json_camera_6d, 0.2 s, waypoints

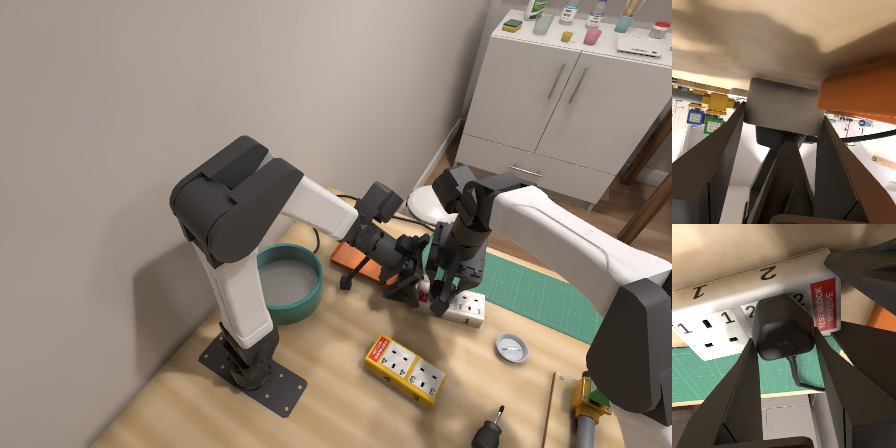R 212 121 704, 4 50 86, -94 -27 20, 47. L 160 135 728, 80 57 19, 32 -67 67, 60. Camera 1447, 0 -69 -72
{"right": {"position": [0.212, 0.121, 0.704], "rotation": [-0.332, 0.822, -0.462, -0.943, -0.269, 0.197], "gripper": 0.047}, "left": {"position": [0.160, 0.135, 0.728], "rotation": [-0.507, 0.482, 0.714, 0.317, -0.666, 0.675], "gripper": 0.060}}

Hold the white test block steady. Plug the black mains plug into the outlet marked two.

{"right": {"position": [0.212, 0.121, 0.704], "rotation": [-0.332, 0.823, -0.461, -0.942, -0.270, 0.196], "gripper": 0.037}, "left": {"position": [0.160, 0.135, 0.728], "rotation": [-0.507, 0.483, 0.714, 0.316, -0.666, 0.675], "gripper": 0.050}}
